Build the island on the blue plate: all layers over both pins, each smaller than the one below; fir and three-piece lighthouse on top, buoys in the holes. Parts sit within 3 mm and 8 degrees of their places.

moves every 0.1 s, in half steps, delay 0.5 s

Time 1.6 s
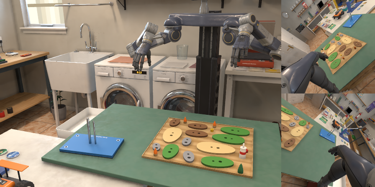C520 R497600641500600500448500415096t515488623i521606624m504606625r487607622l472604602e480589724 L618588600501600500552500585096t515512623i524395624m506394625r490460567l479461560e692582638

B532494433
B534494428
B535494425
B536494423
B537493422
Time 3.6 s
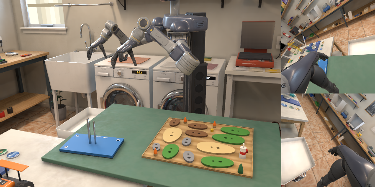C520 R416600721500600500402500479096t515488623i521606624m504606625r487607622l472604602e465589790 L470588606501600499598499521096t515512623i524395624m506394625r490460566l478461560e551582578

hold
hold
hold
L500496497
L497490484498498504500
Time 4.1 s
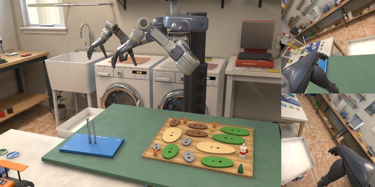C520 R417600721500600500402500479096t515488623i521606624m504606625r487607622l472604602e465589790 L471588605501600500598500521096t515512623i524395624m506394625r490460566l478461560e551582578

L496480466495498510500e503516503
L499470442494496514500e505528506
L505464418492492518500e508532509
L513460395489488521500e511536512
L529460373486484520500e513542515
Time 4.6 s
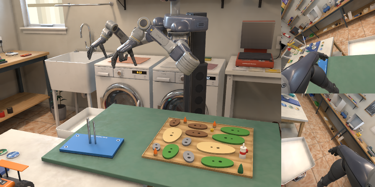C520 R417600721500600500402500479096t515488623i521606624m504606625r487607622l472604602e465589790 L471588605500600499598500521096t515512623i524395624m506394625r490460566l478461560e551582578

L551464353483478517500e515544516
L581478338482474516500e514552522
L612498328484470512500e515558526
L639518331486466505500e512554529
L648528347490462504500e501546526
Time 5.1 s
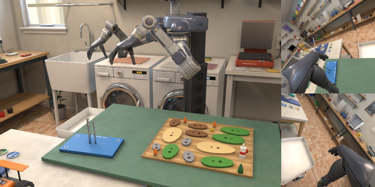C520 R416600721500600500402500479096t515488623i521606624m504606625r487607622l472604602e465589790 L470580586487599493595515526096t515512623i524395624m506394625r490460566l478461560e553589580

L645532371493460504500e489538521
L644542394497458503500e481532517
L644558412503458500500e478526517
L644578431509462498500e481524517
L643598450512466495500e481524517
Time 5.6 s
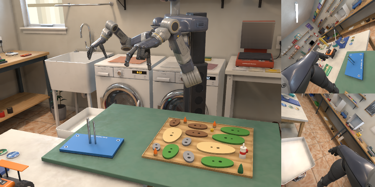C520 R417600720500600500402500479096t515488623i521606624m504606625r487607622l472604602e465589790 L499577536480594473581532549096t515512623i524395624m506394625r490460566l478461560e557605587

L635612471515468492500e479524516
L617614490520472493500e478520514
L593606503522476494500e478514511
L572594511520480496500e475510508
L556584517519484497500e477508507
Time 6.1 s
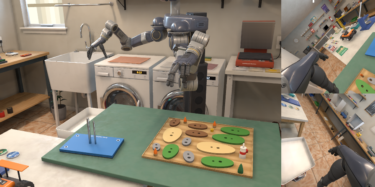C520 R416600720500600500402500479096t515488623i521606624m504606625r487607622l472604602e465589790 L534592511488595470560531573096t515512623i524395624m506394625r490460566l478461560e554611591

L543574518516486497500e481506506
L533564519514488498500e483504505
L524550518513492499500e487502503
L516534515509496498500e491502502
L509520510506498498500e493502501
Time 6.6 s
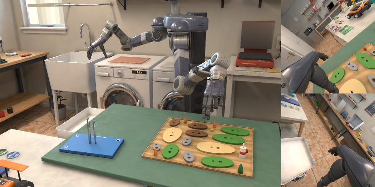C520 R417600720500600500402500479096t515488623i521606624m504606625r487607622l472604602e465589790 L564622509497599486541514590096t515512623i524395624m506394625r490460566l478461560e548616594

hold
hold
hold
L501498501
hold
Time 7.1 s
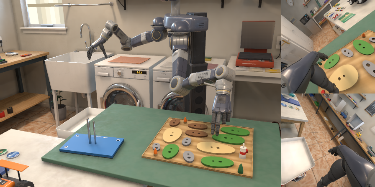C520 R417600720500600500402500479096t515488623i521606624m504606625r487607622l472604602e465589790 L573638514500600499533501594096t515512623i524395624m506394625r490460566l478461560e545617595

hold
L503498503
L503496503
L503496503
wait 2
L513488502496500496500t500499500i500503501m500501500
L524482500495500491500t500494502i500505502m500503501r500500499l501500499
L526506499495500491500t500497501i500502501m500503500r500501500l501500500
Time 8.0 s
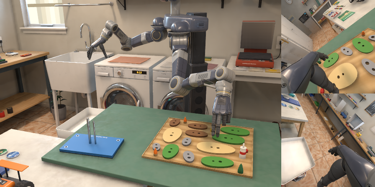C520 R417600720500600500402500479096t515488623i521606624m504606625r487607622l472604602e465589790 L573639514500600500533500594096t515512623i524395624m506394625r490460566l478461560e544617595

L520538498496500493500r500501500
L511568501t500501500r500500501
L504584502499498499500
L503572503
L503546503
L503522503
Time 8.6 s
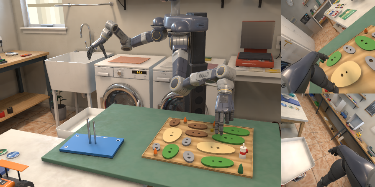C520 R417600720500600500402500479096t515488623i521606624m504606625r487607622l472604602e465589790 L577639514505600497533501594096t515509624i524398626m506396626r490460566l479461559e545617595

hold
hold
hold
L501516501
L501532504
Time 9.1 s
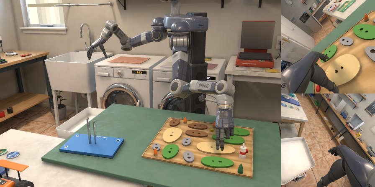C520 R416600720500600500402500479096t515488623i521606624m504606625r487607622l472604602e465589790 L579657513507600496532501595096t515510624i524397625m506397625r490460567l479461560e546623601

L501532504
L501522501
L501512501
hold
hold
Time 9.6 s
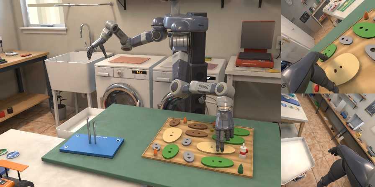C520 R417600720500600500402500479096t515488623i521606624m504606625r487607622l472604602e465589790 L579659513507600496532501595096t515510624i524397625m506397625r490460567l479461560e546623601

hold
Lt500494500i500504500m500505500
Lt500494501i500504500
Li500503500m500505500
Lt500499501i500500499m500506500
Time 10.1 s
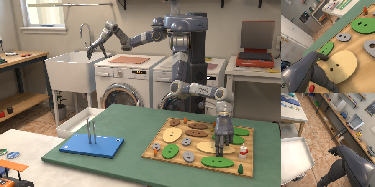C520 R416600721500600500402500479096t515488623i521606624m504606625r487607622l472604602e465589790 L579664513507600496532502595096t515510624i524397625m506397625r490460567l479461560e546625603

Lt500502500i500495498m500506500
Lm500506500
Lm500506500
hold
Lt501503499m500505500
Lt500492502i500498500m500503501r500500499
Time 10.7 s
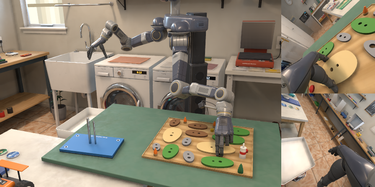C520 R416600721500600500402500479096t515488623i521606624m504606625r487607622l472604602e465589790 L579664513507600496532502595090t515507624i524402627m506403625r490460567l479461560e546625603

Lt501482503i500503501m500507500r500500497l500500498
Lt501472503i499508502m500512499
L503490503t501472502i499510502m500513499r500500497l500500497
L500466500m500513499r500500497
L487446506499508501500m500515498r500500497l501499498
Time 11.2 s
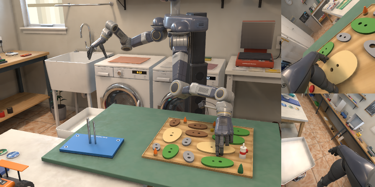C520 R417600721500600500402500479096t515488623i521606624m504606625r487607622l472604602e465589790 L579664513507600496532502595090t515509624i524401626m506408625r490460567l479461560e546625603

L465436518499522501500t500476501i500507501r500500497l501499498
L440448532500538500500r500500497l500499498
L412474543500552500500l500500498
L395496550501562501500t499476501r500499497l500500498
L391504552503566503500
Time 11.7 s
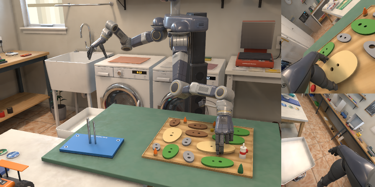C520 R417600720500600500402500479096t515488623i521606624m504606625r487607622l472604602e465589790 L578660514507600496533501594081t515502625i523403627m506408625r490460562l479460556e545624602

L391506552503566503500l500499498
L392504553501566501500
L390504554501568501500r499499499
L389504553501568501500e473498508
L391504552503566500500
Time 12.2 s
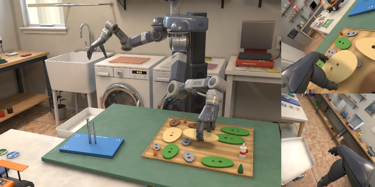C520 R416600721500600500402500479096t515488623i521606624m504606625r487607622l472604602e465589790 L560652522505600493566502575081t515502625i523404627m506409625r490460559l479459553e542626605

L391504552503566500500r500498499
L391504552503566500500
L391502552503564503500
L391504552501564501500
L391504552503566500500
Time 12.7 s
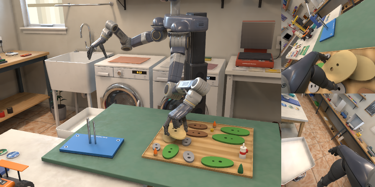C520 R417600720500600500402500479096t515488623i521606624m504606625r487607622l472604602e465589790 L529653536501600493598501522081t515502625i523404627m506408625r490459557l478458552e537628610

L393502552503564500500
L393502552501564501500
L396504549500562500500
L405506544500556500500
L431514534500542500500
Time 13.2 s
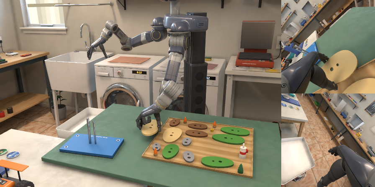C520 R417600720500600500402500479096t515488623i521606624m504606625r487607622l472604602e465589790 L498655550497600495592501460081t515502625i523404627m506408625r490457556l478458551e529626610

L465528521500522500500
L488532508500508503500
L499524501500502503500
L503516500
L503514500
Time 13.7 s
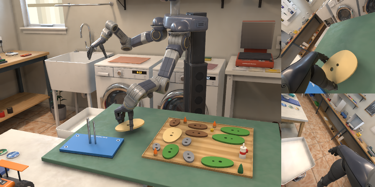C520 R416600721500600500402500479096t515488623i521606624m504606625r487607622l472604602e465589790 L469657563497600499553501415081t515502625i523404627m506408625r490457556l478458551e517616605

L503510503
hold
L501498501
Lt499477501i500507501m500515499
L501498501
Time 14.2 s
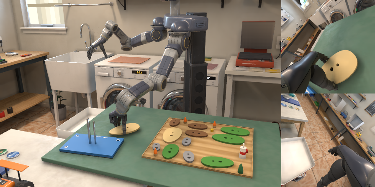C520 R417600720500600500402500479096t515488623i521606624m504606625r487607622l472604602e465589790 L464664566496600499544501410081t515502625i523404627m506408625r490457556l478458551e514613604

Lt499489501i500503501m500508500
Lt501500500i499500500m500501500
Lt500502500i500499500m500499500
Lt500502500i500498499m500497500
L501488501t500502500i500496499m500496500
L501470501t500504499i500495499m500490500r500501502l500501502
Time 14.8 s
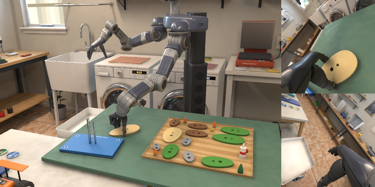C520 R417600721500600500402500479096t515488623i521606624m504606625r487607622l472604602e465589790 L464665566496600499544501410081t514502625i523404627m506408625r490457556l478458551e514613604

L503454503500486500500t501505499i501493498m500489500r500500504l500501504
L507450505500462500500i501494498r500501504l500501503
L510460505500444500500t500503499r500502506l501502503
L510478505500436500500i500497499r500502505l501502503
L508492506500434500500r500501504l501501503
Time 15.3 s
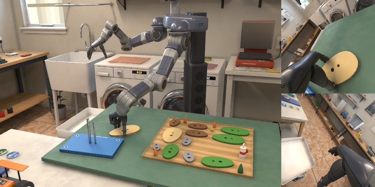C520 R416600721500600500402500479096t515488623i521606624m504606625r487607622l472604602e465589790 L464664566496600499544501410088t515506625i523402627m506405626r490457556l478458551e514613604

L508496506500434500500
L510496505499434501500r500500502l500500502
L510496505499434501500
L510496505500434500500
L507496505500434500500
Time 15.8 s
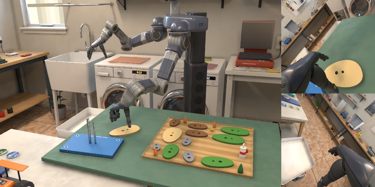C520 R417600721500600500402500479096t515488623i521606624m504606625r487607622l472604602e465589790 L466654567497600497582501443096t515512623i524396625m506395626r490460564l479461557e518625615

L507496505499434499500
L510496505499434499500
L510496505499434501500
L507498505500434500500
L507496505499434499500
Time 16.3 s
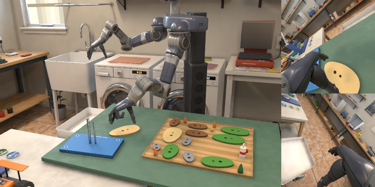C520 R417600721500600500402500479096t515488623i521606624m504606625r487607622l472604602e465589790 L468653568499600495600501503096t515512623i524395625m506395626r490460566l479461559e523634630

L507496505499434499500e500504530
L507496505499432499500
L508496503499432499500
L508496503500434500500
L507496502500434500500
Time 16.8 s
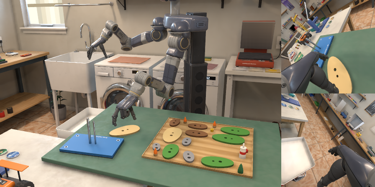C520 R417600721500600500402500479096t515488623i521606624m504606625r487607622l472604602e465589790 L469653568502600495582501557096t515512623i524395625m506395626r490460566l479461559e528638640

L508496503499434499500
L508496503499434499500
L508504503500432497500
L508514503501432499500
L507524502500442500500
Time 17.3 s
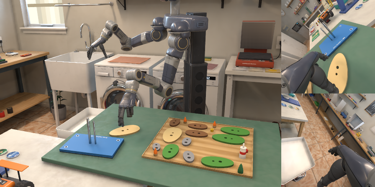C520 R416600721500600500402500479096t515488623i521606624m504606625r487607622l472604602e465589790 L471652569505600497532501595096t515512623i524395625m506395626r490460566l479461559e527638645

L507534502499460499500
L506532500500476500500
L503516500500490500500
hold
hold
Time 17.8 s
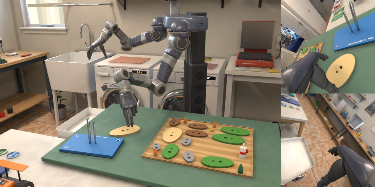C520 R416600721500600500402500479096t515488623i521606624m504606625r487607622l472604602e465589790 L473654570507600501470501595096t515512623i524395625m506395626r490460566l479461559e516634645

L504518502501500501500
L506534500
L504534502
L503524500
L503514500
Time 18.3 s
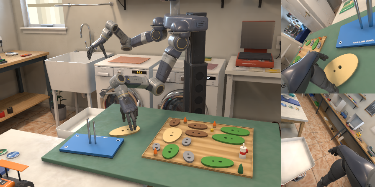C520 R416600721500600500402500479096t515488623i521606624m504606625r487607622l472604602e465589790 L474659570508600501456502590096t515512623i524395625m506395626r490460566l479461559e514633644

hold
Lm501499500
hold
Lt500492501i500504501m501504500
Lt500491501i500505501m500505500
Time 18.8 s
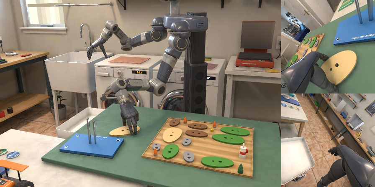C520 R416600721500600500402500479096t515488623i521606624m504606625r487607622l472604602e465589790 L474666571507600502455502590096t515512623i524395625m506395625r490460566l479461559e516634645

Lt500491501i500504500m500506500
Li500497499m500506500
Lt501498501m500506501
Lm500506501
Lm500506501
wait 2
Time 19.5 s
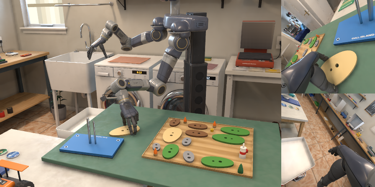C520 R416600721500600500402500479096t515488623i521606624m504606625r487607622l472604602e465589790 L474666571507600502455502590092t514506624i523399626m506400625r490460566l479461559e516634645

Lm500505500
hold
Lm500501500
Lt501488502i500502500m500504500r500500499l500499499
Lt501478503i500507502m500509501r500500497l501499498
L501500501t501471502i500510502m500513500l501499497
L501478501m500513500r500500497
L499450496i499510502m500514500r500500497l500500498
L484422479500510500500r500500497l500500498
L468406461500520500500r500500497l500500498
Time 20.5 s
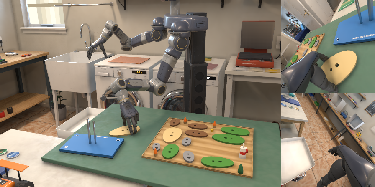C520 R417600721500600500402500479096t515488623i521606624m504606625r487607622l472604602e465589790 L474666571507600502456502590091t514507624i523400626m506402625r490460565l478461559e516634645

L456402448500528503500
L450404440500532503500t500475501r500499497l500499498
L444410434500534503500
L439418428500538503500
L434432422498542504500i500511502r500499498l500499498
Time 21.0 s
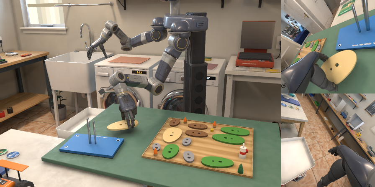C520 R416600721500600500402500479096t515488623i521606624m504606625r487607622l472604602e465589790 L471653568507600502460501592088t515504625i523400626m506402625r490460561l479460555e512632643

L430448418498544504500
L430466418498544504500
L435480424500540506500r499499499
L454504448500528506500
L475522472498516504500
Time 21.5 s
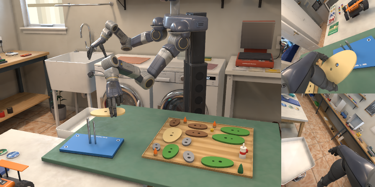C520 R416600721500600500402500479096t515488623i521606624m504606625r487607622l472604602e465589790 L454628547506600500496500600088t515504625i523400626m506402625r490459557l478459552e496613626

L489522491
L497508500500502503500
hold
hold
L505506506
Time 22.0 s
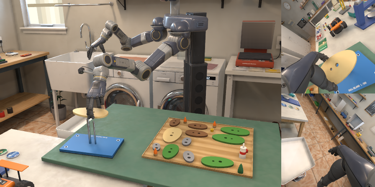C520 R416600720500600500402500479096t515488623i521606624m504606625r487607622l472604602e465589790 L439624530504600499526500597087t515504625i524400626m506402625r490457556l478458551e493599613

L508512506499500501500
L507514505
L504512504
L503512503
L501510501
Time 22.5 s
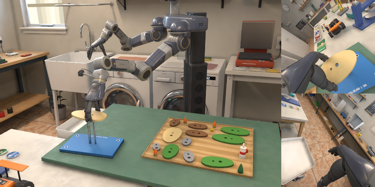C520 R416600721500600500402500479096t515488623i521606624m504606625r487607622l472604602e465589790 L438626529503600498527501596087t515504625i524400626m506402625r490457556l478458551e493598612

L503506500
hold
hold
hold
hold
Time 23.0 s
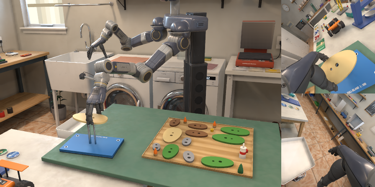C520 R416600721500600500402500479096t515488623i521606624m504606625r487607622l472604602e465589790 L439631530502600498527501596087t515504625i524400626m506402625r490457556l478458551e495602614

hold
L504496502
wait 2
L504512502t500478501i499509502m500512500
L504528502t500481502i499508502m500511500
L504546502t500484502i499507502m500510501
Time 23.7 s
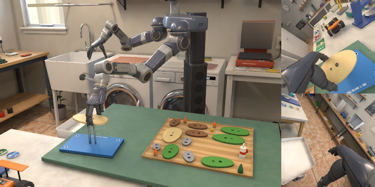C520 R416600721500600500402500479096t515488623i521606624m504606625r487607622l472604602e465589790 L439631530502600498527501596087t515504625i524400626m506402625r490457556l478458551e495602614

L503556500500500503500t499486502i499506502
L503550500501500504500m500509500
L504540502502500506500t499486502i499504501m500508500
L507524502505500517500t499486502m500507500
L508512501508500527500i499503501m500506500
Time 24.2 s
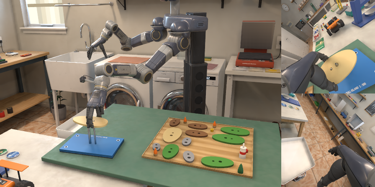C520 R416600721500600500402500479096t515488623i521606624m504606625r487607622l472604602e465589790 L439637530503600498527501596088t515504625i524400626m507402625r490457556l478458551e496604614

L510506499508500530500t499487502
L510506499507500526500
L506514500502500511500i500503501
L504530502500500497500
L503560503499500493500
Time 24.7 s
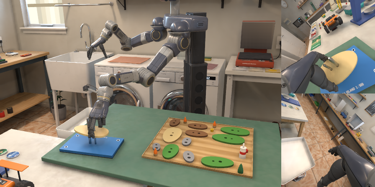C520 R416600721500600500402500479096t515488623i521606624m504606625r487607622l472604602e465589790 L439647530493600501527501596089t515505625i523400626m507403626r490457556l478458551e498609616

L503576500t498489501
L503556500
L504522502
L505506503
hold
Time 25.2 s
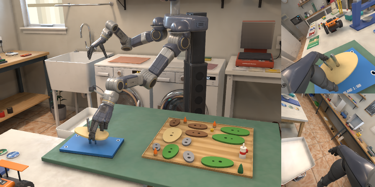C520 R417600721500600500402500479096t515488623i521606624m504606625r487607622l472604602e465589790 L439651530481598504528502596089t516505625i524400626m507402625r490457556l478458551e501613617

hold
hold
L503498500500500500500
hold
hold
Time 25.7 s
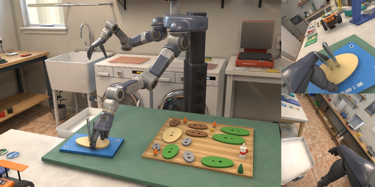C520 R417600721500600500402500479096t515488623i521606624m504606625r487607622l472604602e465589790 L439661530481598503528502596088t515505624i524400626m507402625r490457556l478458551e503615617

hold
L503498500500500500500
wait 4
L503500503t500495501i500501500m500503500
L503504503503498500500t500501500i500499500m500499500
Lt500502500i500498499m500498500
